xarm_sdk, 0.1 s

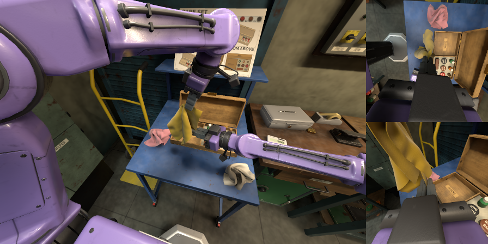R 484 71 1016, 31 91 -26, 95 -33 0, 6. L 468 93 1161, 3 26 -97, 99 -14 0, 2. Base. Camera 130 22 1412, 69 20 -69, 27 -96 0
right.set_servo_cartesian([484.0, 71.4, 1016.3, 180.0, -74.8, 71.1])
right.set_gripper_position(54)
left.set_servo_cartesian([468.4, 92.9, 1160.8, -180.0, -15.1, 82.2])
left.set_gripper_position(19)
base.move(0.0, 0.0, 0.0)

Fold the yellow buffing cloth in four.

right.set_servo_cartesian([482.2, 67.8, 1021.8, 179.4, -71.9, 72.1])
right.set_gripper_position(0)
left.set_servo_cartesian([467.6, 103.3, 1158.7, -180.0, -14.0, 76.7])
left.set_gripper_position(36)
base.move(0.1, 0.0, 0.0)
